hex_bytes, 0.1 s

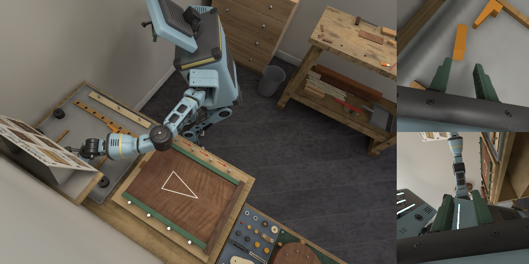R -180 1034 1202, 0 0 -100, 0 100 0, 31. L -510 1183 453, -59 81 6, 10 1 99, 36. Base. Camera 1267, 8 88 47, 100 -9 0

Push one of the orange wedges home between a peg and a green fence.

800800800800800800B8F8127FC80E8078097F2AB2800800800
